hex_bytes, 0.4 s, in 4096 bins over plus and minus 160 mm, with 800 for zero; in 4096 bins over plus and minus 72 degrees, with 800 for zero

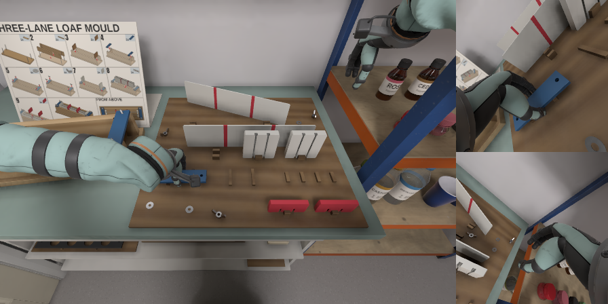R 273 235 410, 0 100 0, 18 0 98, 36, tips 12 15 104, 18 64 105, 3 64 105. L -124 442 297, -1 100 0, 0 0 -100, 33, tips 13 -15 105, 18 -61 105, 3 -61 106. Base. Head 0 40. Camera 467, 0 76 65, 100 0 0

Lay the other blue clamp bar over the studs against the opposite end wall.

8008008008008008008C18008008008008008008008008007F77F97C5800800800C9780C7927E97FB8267F47FF8047F6800800800800800
